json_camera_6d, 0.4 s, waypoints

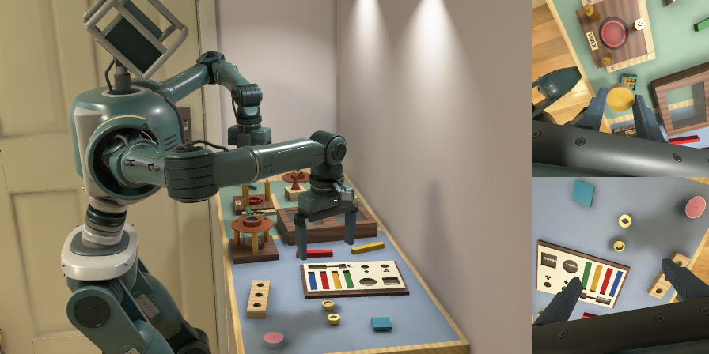R 123 140 1363, 2 94 34, -84 20 -50, 110. L -42 -19 1843, 3 95 32, 92 11 -38, 36. Base. Camera 1594, -3 -94 -33
{"right": {"position": [0.123, 0.140, 1.363], "rotation": [0.541, 0.273, -0.795, -0.840, 0.202, -0.503], "gripper": 0.110}, "left": {"position": [-0.042, -0.019, 1.843], "rotation": [0.397, -0.308, 0.865, 0.917, 0.106, -0.384], "gripper": 0.036}, "base": [0.000, 0.000, 0.000]}

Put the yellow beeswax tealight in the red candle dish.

{"right": {"position": [0.123, 0.140, 1.363], "rotation": [0.536, 0.265, -0.801, -0.844, 0.188, -0.503], "gripper": 0.110}, "left": {"position": [-0.038, -0.010, 1.929], "rotation": [0.373, -0.328, 0.868, 0.927, 0.096, -0.363], "gripper": 0.033}, "base": [0.000, 0.000, 0.000]}
